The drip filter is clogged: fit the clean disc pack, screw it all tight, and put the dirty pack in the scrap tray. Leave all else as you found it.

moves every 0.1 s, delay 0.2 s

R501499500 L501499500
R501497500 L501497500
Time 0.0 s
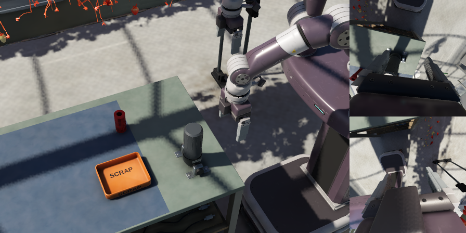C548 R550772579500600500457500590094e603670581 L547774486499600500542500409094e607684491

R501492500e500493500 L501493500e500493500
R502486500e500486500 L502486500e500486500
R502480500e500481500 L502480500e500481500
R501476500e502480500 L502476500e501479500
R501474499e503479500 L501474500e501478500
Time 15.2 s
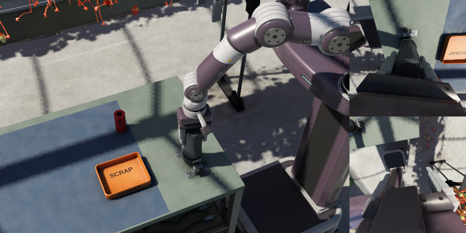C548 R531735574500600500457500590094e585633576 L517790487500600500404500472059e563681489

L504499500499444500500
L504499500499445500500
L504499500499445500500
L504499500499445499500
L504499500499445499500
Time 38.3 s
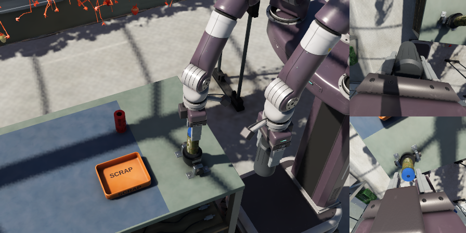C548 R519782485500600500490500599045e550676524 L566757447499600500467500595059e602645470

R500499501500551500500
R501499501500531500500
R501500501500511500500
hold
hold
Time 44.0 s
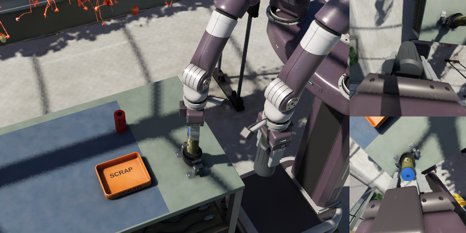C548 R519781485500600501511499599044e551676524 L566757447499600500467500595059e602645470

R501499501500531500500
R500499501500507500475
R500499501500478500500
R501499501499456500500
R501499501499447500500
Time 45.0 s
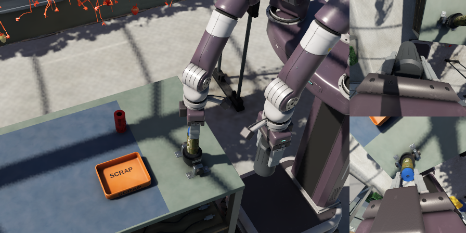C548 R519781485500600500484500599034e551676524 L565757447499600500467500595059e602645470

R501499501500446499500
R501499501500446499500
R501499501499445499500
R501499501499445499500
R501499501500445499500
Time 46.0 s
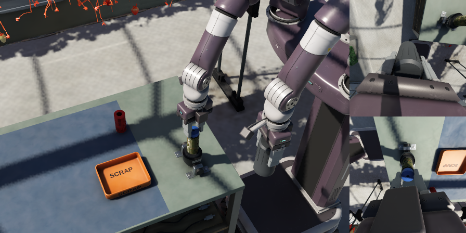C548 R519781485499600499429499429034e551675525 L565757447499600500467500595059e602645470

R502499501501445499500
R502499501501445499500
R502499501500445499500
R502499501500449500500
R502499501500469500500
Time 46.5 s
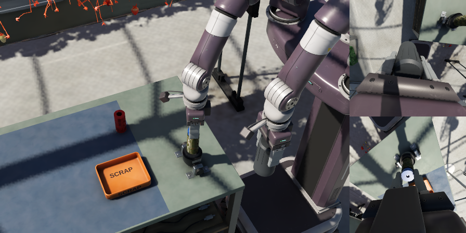C548 R519781485500600500526500403034e551676525 L565757447499600500467500595059e602645470

R502499501500489500500
hold
hold
R502499501500524500511
R502499501500547500500
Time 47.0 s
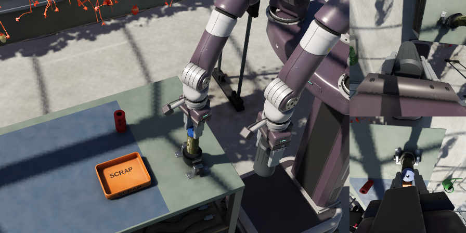C548 R519781485500600500560500420034e551676525 L565757447499600500467500595059e602645470

R501499501500554500500
R500499501500555500500
R500499501500555500500
R500499501501555500500
R501499502501555500500
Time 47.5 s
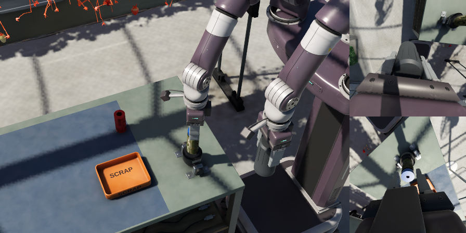C548 R519781485500600500478500402045e551676525 L566757447499600500467500595059e602645470

R501499502500554500500
R501499501500555501500
R501499501500555501500
R501500501500554500500
R500500501500555500500
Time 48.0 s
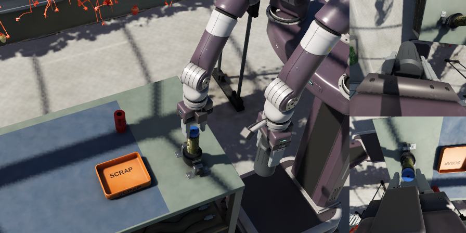C548 R519781485500600500405500469045e551676525 L566757447499600500467500595059e602645470

R500499501500555500500
R501499501500555500500
R501499501500555501500
R501499501500555501500
R501499501500555500500
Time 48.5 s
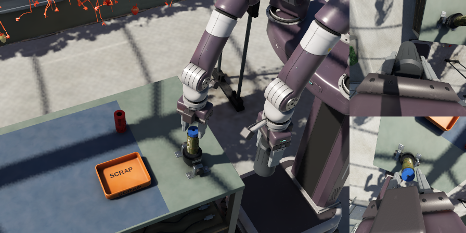C548 R519781485500600500419500559045e551676525 L565757447499600500467500595059e602645470

R501499502500554500500
R500499501500554501500
R500499501500555501500e498498498 Le499501500
R501499501500554500500
R501499501499555500500 L500499501500500500500
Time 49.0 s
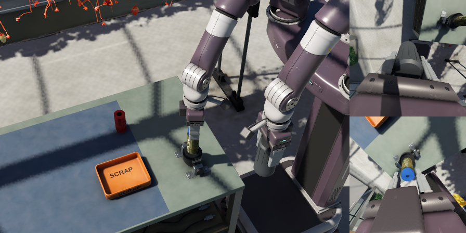C548 R519781485500600501511499599045e551676524 L565757447499600500467500595059e602645470

R501499501500555501500 L501499501
R501499502500555501500
R501499501500554501500
R500499501500551500500
R500499501500532500500
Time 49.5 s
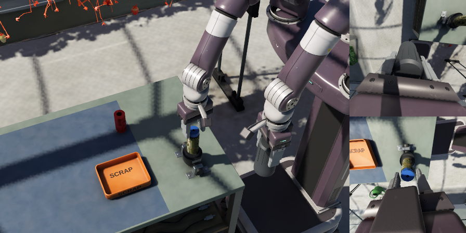C548 R519781485500600500591500541045e550675524 L566757447500600500467500595059e602645470

R501499501500507500475
R501499501500478500500
R501499501499456500500
R501499501499447500500
R501499501500444500500
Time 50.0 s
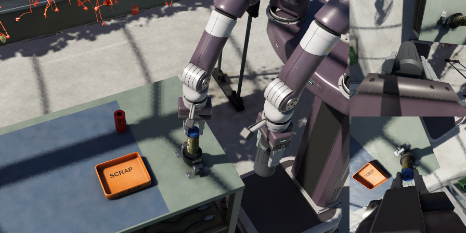C548 R519781485500600500598500517033e550675524 L565757447500600500467500595059e602645470

R501499501500445500500
R501499501500446499500
R501499501500445499500
R501499501500445499500
R501499501500446499500
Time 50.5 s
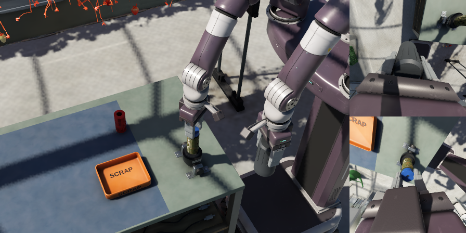C548 R519781485500600500544500590033e550675524 L566757447500600500467500595059e602645470

R501499501500446499500
R501499501500446500500
R501499501500445500500
R501499501500446499500
R501499501500446499500
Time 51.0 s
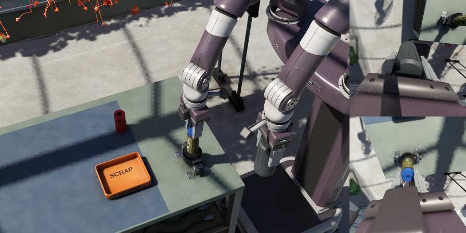C548 R519781485500600500436500577033e551675524 L565757447500600500467500595059e602645470

R501498501500445499500
R501497501500446499500
R501496501500446499500
R502495501500445499500
R502495501500446499500
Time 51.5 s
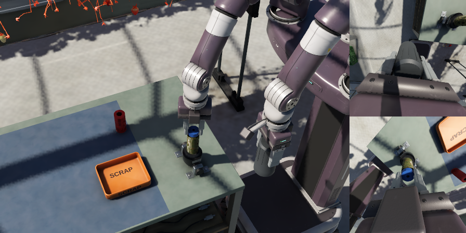C548 R519781485500600500401500484033e551675524 L565757447500600500467500595059e602645470

R502494501500445499500
R502494501500446499500
R501496501500445500500
R501500501500445500500
R501500501500445499500
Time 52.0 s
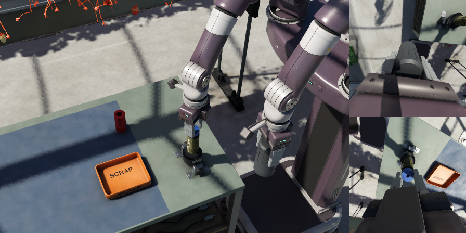C548 R519779485500600500464500407033e551674525 L566757447500600500467500595059e602645470

R501500501500445499500
R501500501499449500500
R501500501499468500500
hold
hold
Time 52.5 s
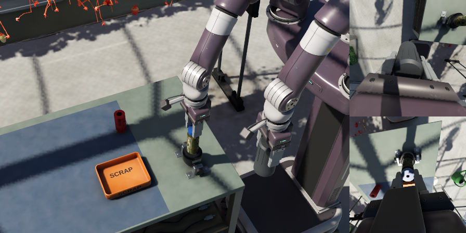C548 R519780485500600500557500418033e551674525 L565757447500600500467500595059e602645470

hold
R501488504500503500500
R500478508500509500500
R497484517500524500500
R494496527501538500500
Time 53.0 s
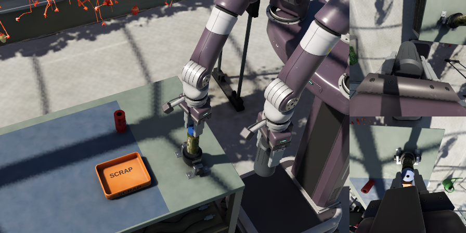C548 R519777486500600499557500418033e552671527 L565757447500600500467500595059e602645470

R493504532501544500500
R493508533500546500500
R493512532500548500500
R495518529501548500500
R496528525501547501500
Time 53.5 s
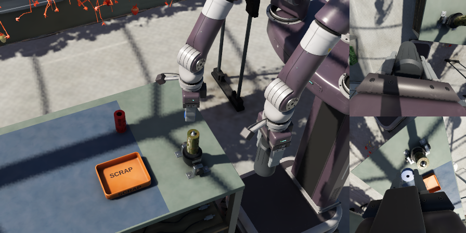C548 R515776499500600499494499400033e549668533 L565757447500600500467500595059e602645470

R496537520501545501500
R497543517500543501500
R498544514500540501500
R499543513500537501500
R498541511500534501500
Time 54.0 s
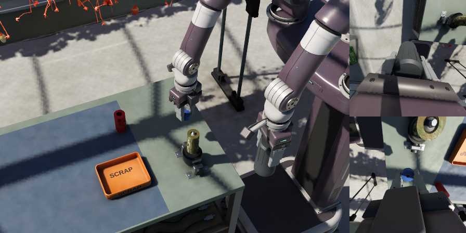C548 R512794512500600500419500441033e541678535 L566757447500600500467500595059e602645470

R499534508500524501500
R500525505499513501500
R501520503
R501517501500501500500
R501510500
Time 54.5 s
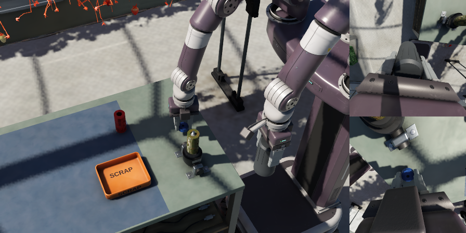C548 R511815517500600500400500490033e535696535 L565757447500600500467500595059e602645470

R501503500500500500531
hold
hold
hold
hold
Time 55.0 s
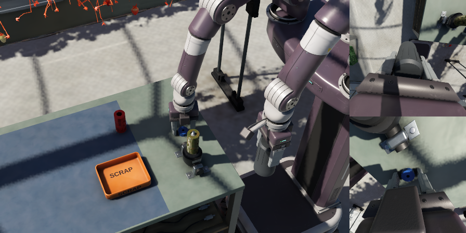C548 R511819517500600500400500490064e535699535 L566757447500600500467500595059e602645470

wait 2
R501484498497515503506
R502468496495529506500e506467501 Le499501500
R504459493493535507500
R506457490490535507500
R509457485487530508500
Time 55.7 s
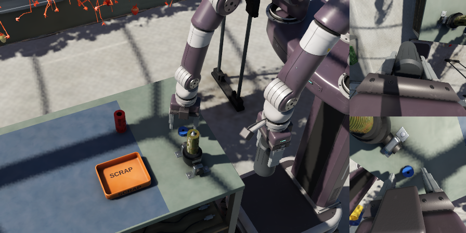C548 R512808515492600494404494526070e538687535 L565757447500600500467500595059e602645470

R512459480485523509500e528466503
R516461475484515509500
R520464471483507509500
R521466468482503509500
R518472469483502509500
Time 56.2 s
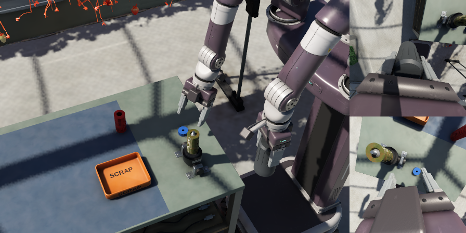C548 R519786503471592472422494562070e553668537 L566757447500600500467500595059e602646470

R509486472486501507500
R500501476490500505500
R494512481493499503500
R491517486496499502500
R490518488497499502500
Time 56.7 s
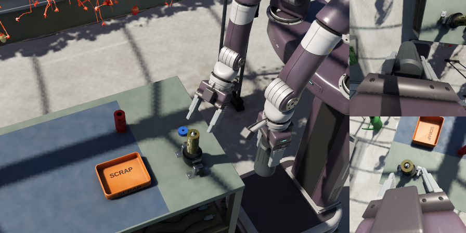C548 R522781489460579453424500564070e558670533 L565757447500600500467500595059e602646470

R491516490498500502500
R495510495
R499503499499500501460
R501500501499499501460
R501499501500499500460
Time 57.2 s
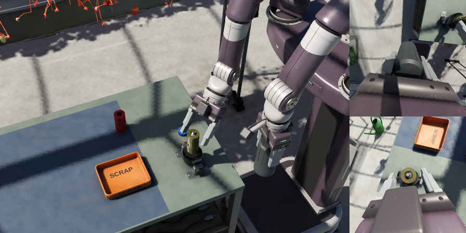C548 R519788484459577451424500565069e555678529 L566757447500600500467500595059e602646470

R501499500500500500461
R501499499500500500500
hold
hold
hold
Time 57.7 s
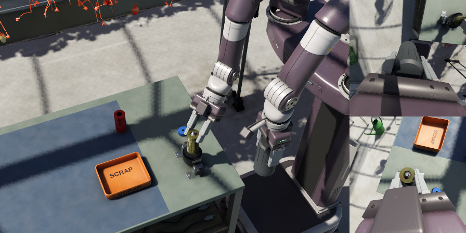C548 R518788484459577451423500564036e555678530 L565757448500600500467500595059e602646470

R501482499
R501464499
R502455499
R501454498
R498454498
R492457496499501500500
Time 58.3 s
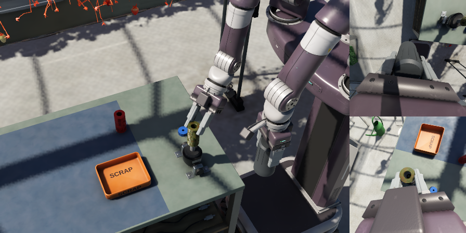C548 R518776484458577451424499564036e559668534 L565757447500600500467500595059e602646470

R475471493500504500500
R458486490500505500500
R449497488500506500500
R446502488500506501500
R447503488500505501500
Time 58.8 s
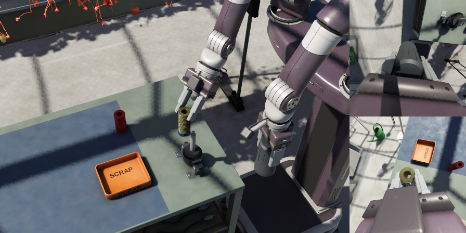C548 R505759480457577453427500568036e557660538 L566757447500600500467500595059e602646470

R448504488499505501500e476531493 Le500499500
R449507489499505501500e476537493 Le499499500
R451512490500505501500
R459524491
R468538493499502501500
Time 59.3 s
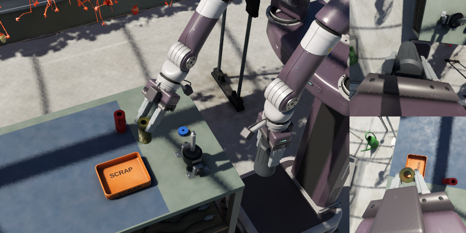C548 R477762472452577458434500575036e544678533 L566757447499600500467500595059e602646470

R480547497499502501500
R490549499
R496546500
R499538501
R500522501
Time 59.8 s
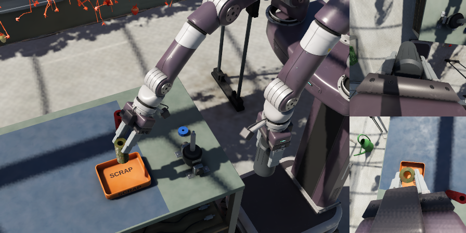C548 R464785469451577460437500577036e536703529 L565757447500600500467500595059e602646470

hold
hold
hold
hold
R501510501
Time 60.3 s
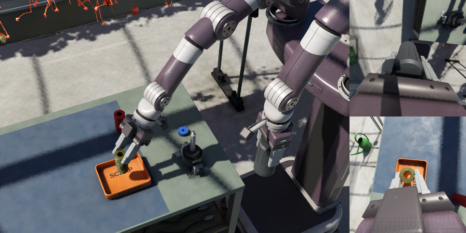C548 R463793468450577459437500577036e535708529 L566757447500600500467500595059e602646470

R501520501
R501521501
R501516501
R501511501
R501508501
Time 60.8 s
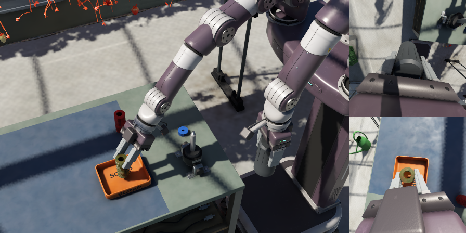C548 R463801468451577460437500577036e535716528 L565757447500600500467500595059e602646470

R502504501
hold
hold
R501500501
R501500501500500500534
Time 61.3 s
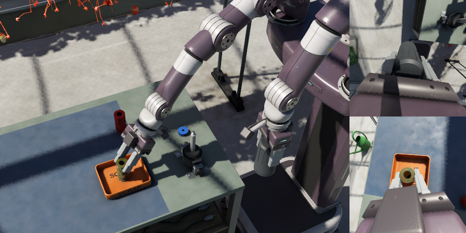C548 R463804468450577459437500577036e535719528 L566757447500600500467500595059e602646470

hold
hold
hold
hold
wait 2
R508482506
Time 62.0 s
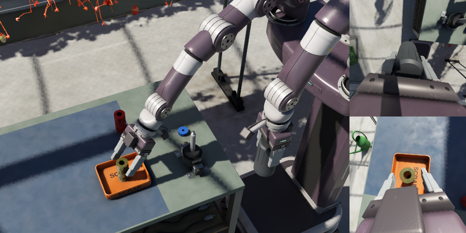C548 R463805468450577459437500577070e535719528 L566757447500600500467500595059e602646470

R514466513
R515462523502502498500
R511466533504504495524
R502481543506507492500
R493496551507508489500
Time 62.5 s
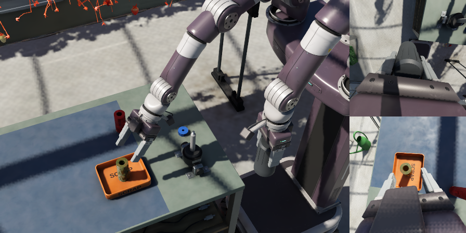C548 R468790478451579462439500579088e536698532 L566757447500600500467500595059e602646470

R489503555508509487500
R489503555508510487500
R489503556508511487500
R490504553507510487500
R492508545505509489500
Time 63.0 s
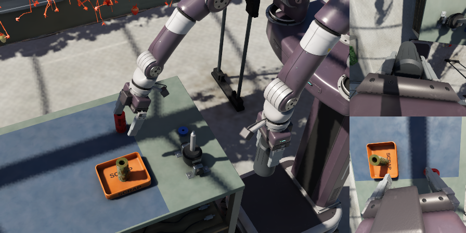C548 R462790506465592482453500588094e529693543 L565757447500600500467500595059e602646470

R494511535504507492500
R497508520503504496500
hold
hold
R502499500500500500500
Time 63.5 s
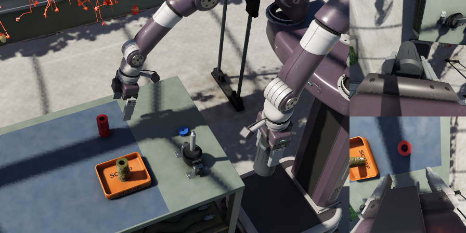C548 R459795521476597490462500593094e525698549 L565757448500600500467500595059e602646470

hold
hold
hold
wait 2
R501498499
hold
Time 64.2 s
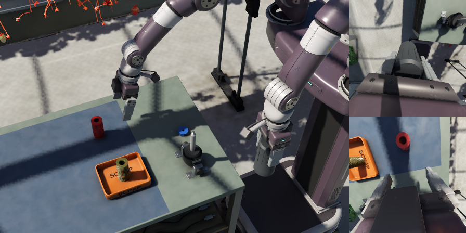C548 R459795521476597490462500593094e525698549 L565757447500600500467500595059e602646470

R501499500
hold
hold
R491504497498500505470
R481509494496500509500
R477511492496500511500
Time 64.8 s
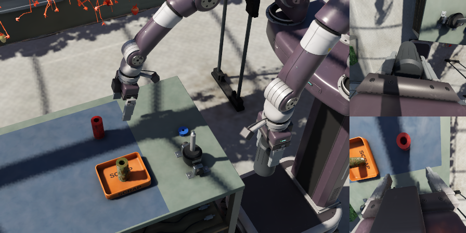C548 R458795520475596490462500593094e525698549 L565757448500600500467500595059e602646470

R475510492496500512500
R475510492495500512500
R476510492495500512500
R478509492496500511500
R481507493496500510500
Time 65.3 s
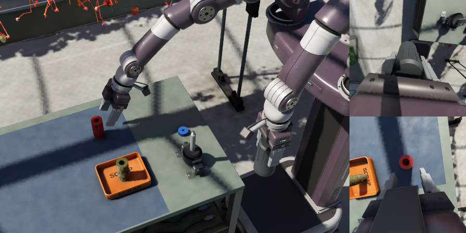C548 R444802515455587482462500593064e523712548 L565757447500600500467500595059e602646470

R489503496
R497500499499500503500
hold
hold
hold
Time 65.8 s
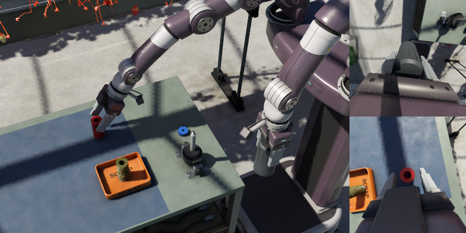C548 R438804513447582479462500593064e523719548 L565757448500600500467500595059e602646470

hold
R500498500500500500460
R501498500500500500460
R501499501500500500460
R502499501500500500464
hold
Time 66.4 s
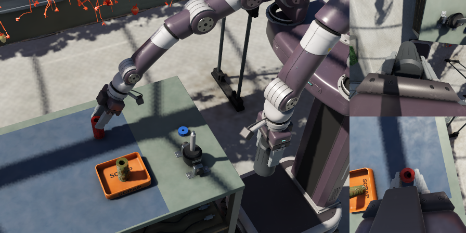C548 R438804513447582479462500593037e523719548 L565757447500600500467500595059e602646470

hold
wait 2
R504480499
R509462497500499500500
R522456493500497500500
R534461488500496500500
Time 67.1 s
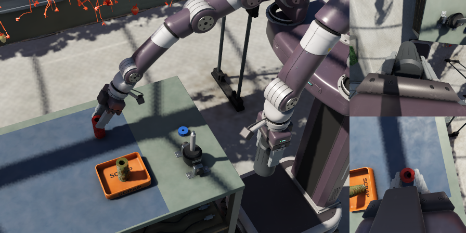C548 R439798512447582478462500593036e524709548 L565757448500600500467500595059e602646470

R541467485500495499500
R545472483500494499500
R547475483500493499500
R547475483500493499500e521461492 Le499499500
R548475482500493499500e519460490 Le499501499
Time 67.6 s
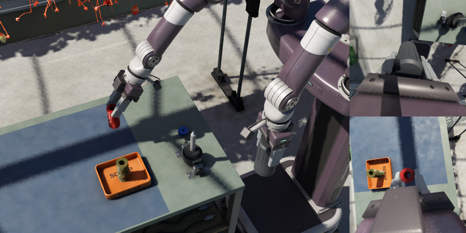C548 R456782506448582474455500589036e532688546 L566757447500600500467500595059e602646470

R548475481500492500500
R548475481500492500500
R548475481500492499500
R548477481500491499500
R549480481500490500500
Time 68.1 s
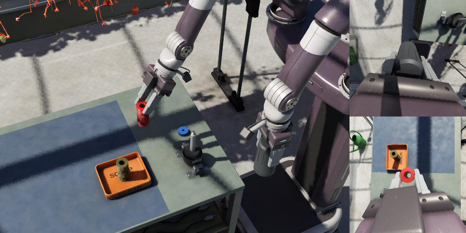C548 R484767497453582467442500581036e548664542 L565757447500600500467500595059e602646470

R551485481500489500500
R553491480500489499500
R547497482500490499500
R540501485500491499500
R524501491500494500500
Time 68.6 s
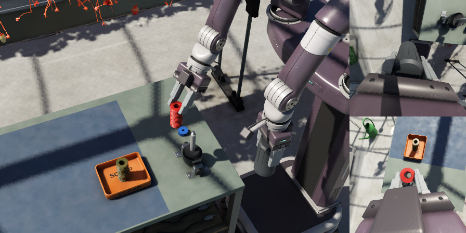C548 R511760487460582459428500569036e562656541 L566757447500600500467500595059e602646470

R509500497
hold
hold
R500507502
R499516503
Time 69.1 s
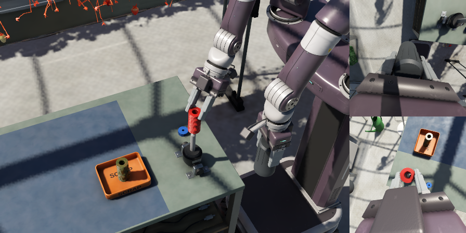C548 R519760484463582456423500564036e564655540 L565757447500600500467500595059e602646470

R500521502
R501523502
R501530502
R501535502
R501531501
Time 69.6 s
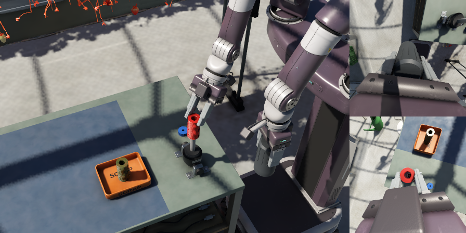C548 R518771485463582456423499564037e559664535 L565757447500600500467500595059e602646470

R501524501
R501517501
R501511502
R501506502
hold
